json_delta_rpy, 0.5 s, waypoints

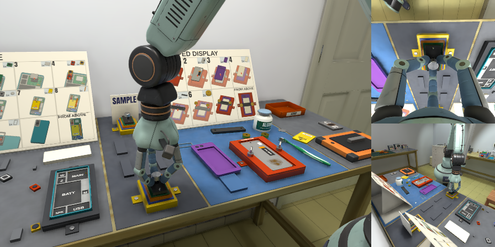R 408 -61 54, 0 0 -100, 99 17 0, 16, tips 0 -16 146, 14 8 146, -13 7 146. Camera 210 358 393, 28 -87 -41, -95 -32 4

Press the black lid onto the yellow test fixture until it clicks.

{"arm": {"position": {"x": -0.1, "y": 0.3, "z": 1.2}, "rotation": {"roll": 0.0, "pitch": -0.2, "yaw": 0.0}, "grip": 0.30, "thumb": {"thumb_x": 0.0, "thumb_y": -20.0, "thumb_z": 0.4}, "index": {"index_x": 17.7, "index_y": 10.1, "index_z": 0.3}, "middle": {"middle_x": -18.9, "middle_y": 11.1, "middle_z": 0.5}}}
